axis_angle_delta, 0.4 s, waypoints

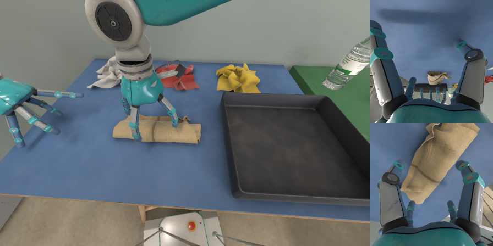R 395 40 71, -2 0 -100, -89 45 1, 117, tips 0 -66 124, 65 0 124, 0 64 124, -65 0 124. L 442 299 46, -10 -45 -89, 83 45 -33, 109, tips 0 62 123, 96 0 108, 0 -61 123, -94 0 111. Base. Head -9 52. Camera 151 -11 344, 61 -9 -79, -15 -99 0

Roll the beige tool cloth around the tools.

right position: -0.1 0.2 -1.8; rotation: -0.02 0.01 -1.00 27.9; gripper: 12.0; thumb: 0.0 -0.1 -0.1; index: 0.2 0.0 -0.1; middle: 0.0 0.2 -0.1; ring: -0.1 0.0 -0.1
left position: 0.0 0.0 0.0; gripper: 11.0; thumb: 0.0 0.0 0.0; index: 0.0 0.0 0.1; middle: 0.0 0.0 0.0; ring: -0.2 0.0 -0.2
base: 0.0 0.0 0.0
